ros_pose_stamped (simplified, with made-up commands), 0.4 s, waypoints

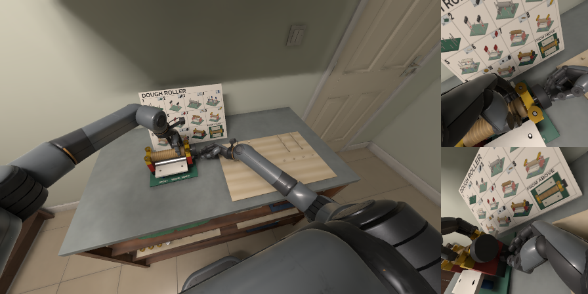R 599 -125 44, 5 97 -24, 96 -12 -27, 8, tips 16 34 123, 25 59 124, 6 59 124, -13 40 67. L 617 -27 106, -35 -14 -93, -94 12 33, 35, tips 10 -20 123, 26 -71 124, 6 -73 125, -15 -73 121. Base. Head -22 47. Camera 123 -30 619, 63 -25 -74, -37 -93 0
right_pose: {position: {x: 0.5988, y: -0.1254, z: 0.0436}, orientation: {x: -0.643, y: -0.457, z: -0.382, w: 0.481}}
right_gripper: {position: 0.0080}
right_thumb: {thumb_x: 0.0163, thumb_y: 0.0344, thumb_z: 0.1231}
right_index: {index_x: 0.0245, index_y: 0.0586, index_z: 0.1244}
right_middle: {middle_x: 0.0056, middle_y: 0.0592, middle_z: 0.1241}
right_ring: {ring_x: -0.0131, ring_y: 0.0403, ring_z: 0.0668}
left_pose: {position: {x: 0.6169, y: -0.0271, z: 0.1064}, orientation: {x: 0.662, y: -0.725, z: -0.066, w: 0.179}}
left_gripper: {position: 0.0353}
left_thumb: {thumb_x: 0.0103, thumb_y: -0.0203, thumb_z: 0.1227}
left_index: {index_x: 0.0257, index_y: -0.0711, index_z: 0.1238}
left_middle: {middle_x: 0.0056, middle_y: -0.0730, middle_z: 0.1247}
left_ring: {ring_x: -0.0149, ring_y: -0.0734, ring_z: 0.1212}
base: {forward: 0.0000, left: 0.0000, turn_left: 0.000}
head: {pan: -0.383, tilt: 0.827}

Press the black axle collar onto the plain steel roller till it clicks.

right_pose: {position: {x: 0.6009, y: -0.1062, z: 0.0433}, orientation: {x: -0.643, y: -0.457, z: -0.382, w: 0.481}}
right_gripper: {position: 0.0083}
right_thumb: {thumb_x: 0.0163, thumb_y: 0.0342, thumb_z: 0.1232}
right_index: {index_x: 0.0243, index_y: 0.0588, index_z: 0.1244}
right_middle: {middle_x: 0.0056, middle_y: 0.0594, middle_z: 0.1242}
right_ring: {ring_x: -0.0131, ring_y: 0.0403, ring_z: 0.0671}
left_pose: {position: {x: 0.6152, y: -0.0263, z: 0.1022}, orientation: {x: 0.659, y: -0.727, z: -0.069, w: 0.178}}
left_gripper: {position: 0.0208}
left_thumb: {thumb_x: 0.0199, thumb_y: -0.0732, thumb_z: 0.0968}
left_index: {index_x: 0.0228, index_y: -0.0414, index_z: 0.1125}
left_middle: {middle_x: 0.0056, middle_y: -0.0537, middle_z: 0.1177}
left_ring: {ring_x: -0.0140, ring_y: -0.0648, ring_z: 0.1193}
head: {pan: -0.384, tilt: 0.827}
